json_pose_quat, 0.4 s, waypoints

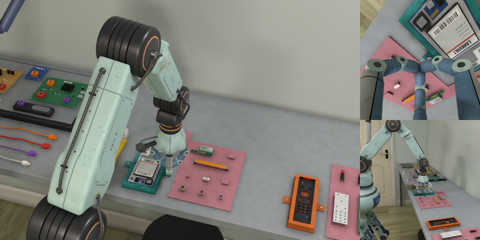R 444 65 899, 1 0 -100, 83 55 1, 4, tips 0 -10 133, 8 5 133, -8 5 133. Base. Camera -501 -532 1989, 66 40 -63, 54 -84 4
{"arm": {"position": [0.444, 0.065, 0.899], "rotation": [0.004, 0.474, 0.880, 0.002], "gripper": 0.004, "thumb": [0.000, -0.010, 0.133], "index": [0.008, 0.005, 0.133], "middle": [-0.008, 0.005, 0.133]}, "base": [0.000, 0.000, 0.000]}

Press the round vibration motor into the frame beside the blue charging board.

{"arm": {"position": [0.387, 0.127, 0.895], "rotation": [0.001, 0.474, 0.880, 0.002], "gripper": 0.000, "thumb": [0.000, -0.005, 0.129], "index": [0.000, 0.000, 0.127], "middle": [0.000, 0.000, 0.128]}}
